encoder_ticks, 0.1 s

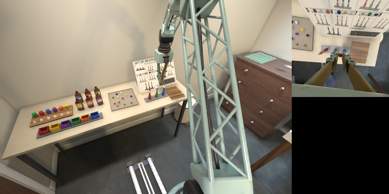R joints 20 46 87 1 48 -18, 854 -291 192, 0 1 -100, -5 -100 -1, 17. Torso joints 146. Camera 57 178 803, 69 -28 -67, -38 -92 0
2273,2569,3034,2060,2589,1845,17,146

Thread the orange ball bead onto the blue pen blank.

2289,2569,3036,2047,2588,1837,12,146
